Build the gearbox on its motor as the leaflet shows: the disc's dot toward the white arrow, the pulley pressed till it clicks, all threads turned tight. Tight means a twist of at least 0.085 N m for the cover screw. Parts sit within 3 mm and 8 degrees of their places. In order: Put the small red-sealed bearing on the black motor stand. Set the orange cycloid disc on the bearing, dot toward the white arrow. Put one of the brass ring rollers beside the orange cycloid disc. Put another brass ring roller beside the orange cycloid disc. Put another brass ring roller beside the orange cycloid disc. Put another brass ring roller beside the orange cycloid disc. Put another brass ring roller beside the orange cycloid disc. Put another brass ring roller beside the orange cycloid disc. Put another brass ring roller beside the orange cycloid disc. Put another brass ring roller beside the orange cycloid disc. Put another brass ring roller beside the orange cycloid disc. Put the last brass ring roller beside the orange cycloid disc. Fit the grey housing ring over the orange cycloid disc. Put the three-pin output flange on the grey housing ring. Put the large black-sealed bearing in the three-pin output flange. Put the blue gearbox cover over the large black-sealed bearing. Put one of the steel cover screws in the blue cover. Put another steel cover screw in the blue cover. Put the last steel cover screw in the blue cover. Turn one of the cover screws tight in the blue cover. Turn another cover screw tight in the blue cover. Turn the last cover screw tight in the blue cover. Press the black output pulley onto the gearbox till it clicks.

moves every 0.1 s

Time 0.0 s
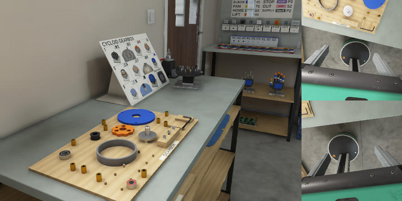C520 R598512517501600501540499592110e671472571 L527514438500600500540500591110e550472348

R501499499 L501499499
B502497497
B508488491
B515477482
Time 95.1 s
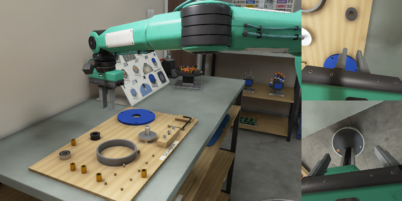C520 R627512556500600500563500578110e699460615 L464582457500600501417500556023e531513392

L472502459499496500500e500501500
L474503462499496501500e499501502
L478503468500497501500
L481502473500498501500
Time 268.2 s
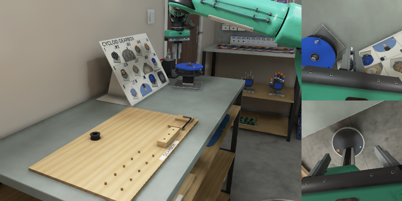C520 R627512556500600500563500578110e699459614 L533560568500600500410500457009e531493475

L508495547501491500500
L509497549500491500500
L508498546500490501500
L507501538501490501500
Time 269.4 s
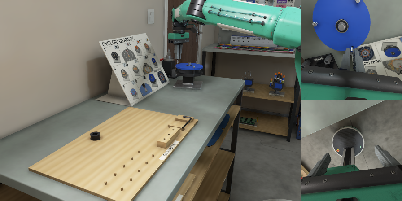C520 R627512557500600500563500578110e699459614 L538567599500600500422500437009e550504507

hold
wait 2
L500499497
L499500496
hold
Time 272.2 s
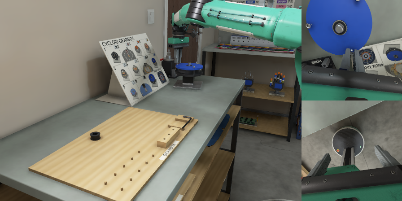C520 R627512557500600500563500578110e699459614 L538573599500600500422500437009e549507506

L500503498
hold
hold
L501500498500524500500
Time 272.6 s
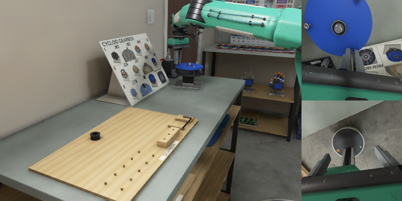C520 R627512557500600500563500578110e699459614 L538573599500600500422500437009e549507506

L501500498500548500500e501503502
L501500498500557500500
L501500498499558500500
L501500498499559500500
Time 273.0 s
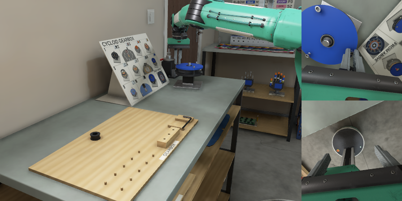C520 R627512557500600500563500578110e699460614 L537573599499600500401499510009e548508506

L501500498499559499500
L501500498500559499500
L501500498500559499500
L501501498500559500500
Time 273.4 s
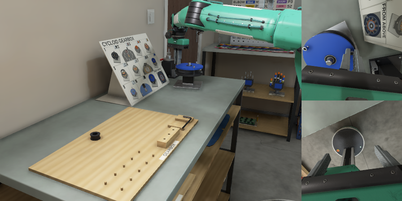C520 R627512557500600500563500578110e699459614 L537573599500600500444500583009e548510506

L502501498499558500500
L502501498499558500500
L502501498499558499500
L502501498499559499500
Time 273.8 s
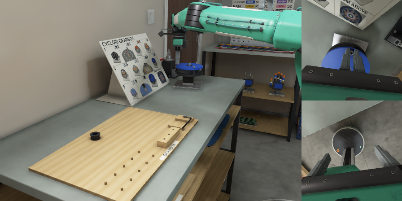C520 R627512557500600500563500578110e699459614 L537573599499600500528500596009e547512506

L502501498499558500500
L502501498499559500500
L502501498499554499500
L502501498499534499500
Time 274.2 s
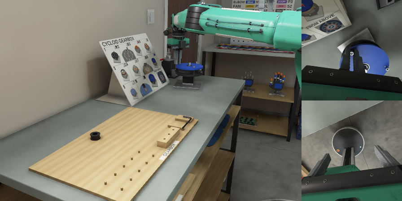C520 R627512557500600500563500578110e699459614 L537573599499600500591500542009e547513506

L501501498500512500500
Le502499502
hold
hold
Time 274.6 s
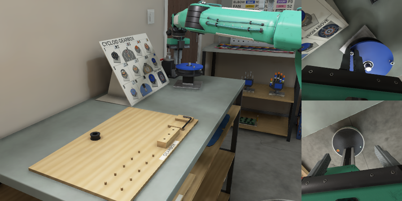C520 R627512557500600500563500578110e699459614 L537573599499600500595501532009e547513506

L500499498500500500500
hold
hold
hold
L501500498500475500510
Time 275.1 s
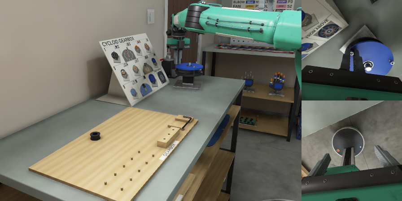C520 R627512557500600500563500578110e699459614 L537573599499600500593500536010e547512506

L501500498500451500508
L501499498500443500500
L501498498501441500500
L501498498501441500500
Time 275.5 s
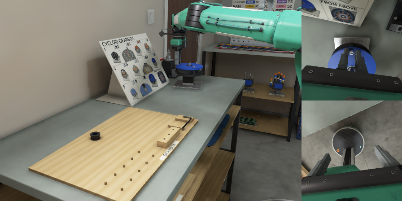C520 R627512557500600500563500578110e699459614 L538574599500600500533500594017e548512506

L500498498501440500500
L500499499501441500500
L500499498501441500500
L501499498500442500500
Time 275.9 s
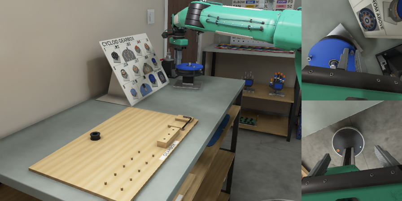C520 R627512557500600500563500578110e699459614 L538573599500600500448500586017e548511506

L500499498500442500500e505495504
L500499499501441500500
L500498499501441500500
L501499498500441500500
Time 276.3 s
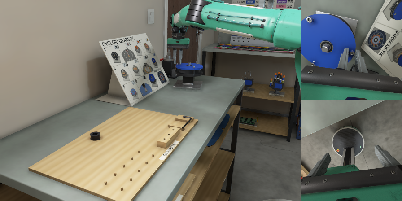C520 R627512557500600500563500578110e699460614 L538574599500600500401500513017e548509506

L500499498500442500500
L500499498501442500500
L501498498501442501500
L501498498500441501500
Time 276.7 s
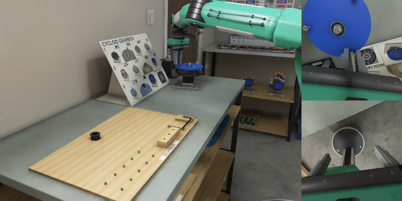C520 R627512557500600500563500578110e699460614 L538573599500600500426500433017e549507506

L501498499500442500500
L500499499501441500500
L500499498501440500500
L500499498500441500500
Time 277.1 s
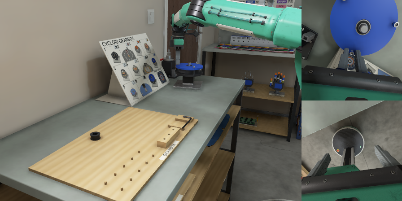C520 R627512557500600500563500578110e699460614 L538573599500600500506500400017e549505507

L500499498500441500500e506496505
L501499498501441500500
L500498498501441500500
L500499498500441500500
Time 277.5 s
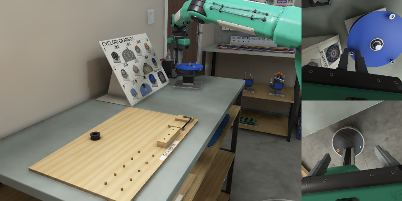C520 R627512557500600500563500578110e699459614 L538574599500600500581500441017e550502507

L500499499500445500500
L500499498500466500500
L501498498501492500484
L501499498500523500500
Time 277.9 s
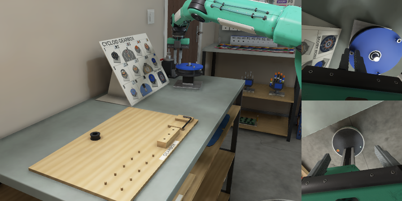C520 R627512557500600500563500578110e699459614 L538573599500600500596501472009e551501507

L500499498500547500500
L501499498500557500500
L501500498500559500500
L501500498499560500500
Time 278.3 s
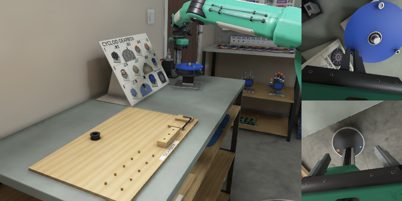C520 R627512557500600500563500578110e699459614 L538573599500600500543500410009e550504507

L501500498499559500500
L501500498500559500500
L501500498500559500500e500505501
L501500498499559500500
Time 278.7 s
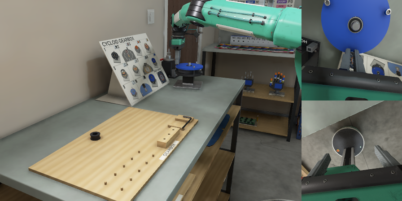C520 R627512557500600500563500578110e699459614 L538573599499600500457500410009e549506506

L501500498499559500500
L501500498500559499500
L501500498500559499500
L501500498500560500500
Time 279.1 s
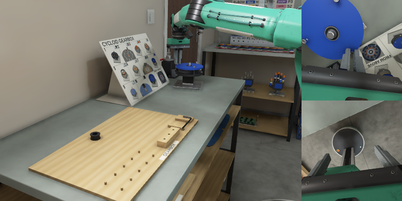C520 R627512557500600500563500578110e699459614 L538573599500600500403500477009e548508506

L501500498500558500500
L501500498499558500500
L501500498499559500500
L501500498499559499500
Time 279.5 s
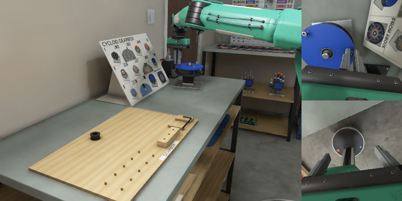C520 R627512557500600500563500578110e699459614 L537573599499600500420499560009e548510506

L501500498500559499500
L501500498500559499500
L501500498500559500500
L501500498499560500500e503503503
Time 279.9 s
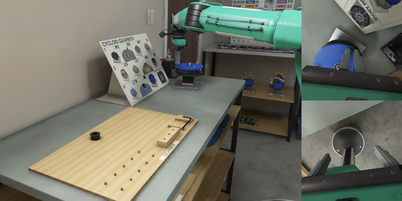C520 R627512557500600500563500578110e699459614 L537573599499600501496499600009e547512506

L501500498499559500500
L501500498499559500500
L501500498499559499500
L501501498499560499500
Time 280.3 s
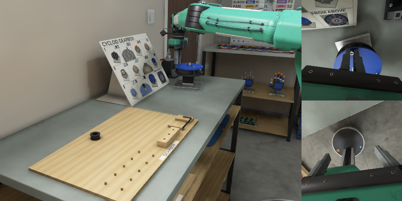C520 R627512557500600500563500578110e699459615 L537573599500600500575500566009e547512506

L501501498500555500500
L501500498500534500500
hold
L501500498500502500500
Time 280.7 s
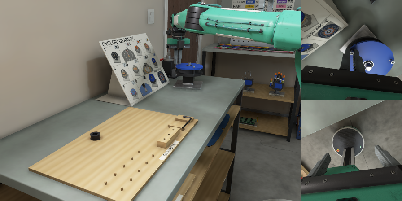C520 R627512557500600500563500578110e699459615 L537573599500600500595500530009e547513506

hold
L500499498
hold
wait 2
L501500498500475500510
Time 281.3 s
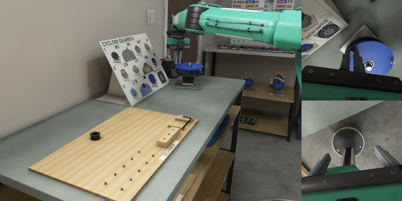C520 R627512557500600500563500578110e699459615 L537573599500600500595500530009e547513506

L501500498500450500507
L501500498500441500500
L501499498501441500500
L501498498501441500500
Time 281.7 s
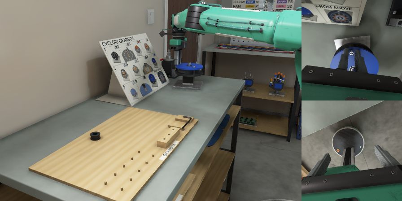C520 R627512557500600500563500578110e699459615 L538574599500600500545500589016e547513506

L500498498501441500500
L500498499501441500500
L500499499500440500500
L500499499500441500500
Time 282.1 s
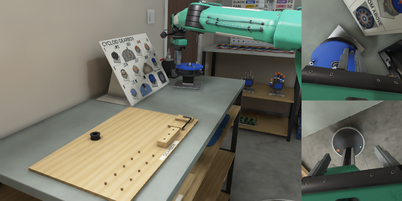C520 R627512557500600500563500578110e699459615 L538574599500600500459500591016e548512506

L501499498501442500500
L500499498501441500500e502496502
L500499498500441500500
L501498498500441500500
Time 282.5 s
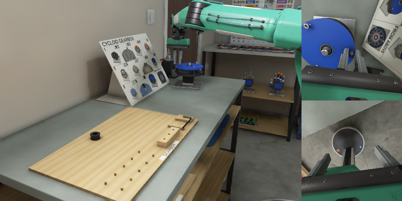C520 R627512557500600500563500578110e699459615 L538574599500600500403500526016e548510506

L501499498501441501500
L500499498501442501500
L500499498500441500500
L500499498500441500500
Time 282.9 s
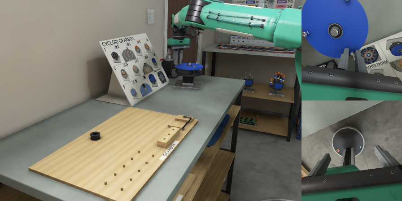C520 R627512557500600500563500578110e699459615 L538574599500600500419500441016e548509506

L500499499501441500500
L500498499501442500500
L500498498500441500500
L501499498500441500500e505496504
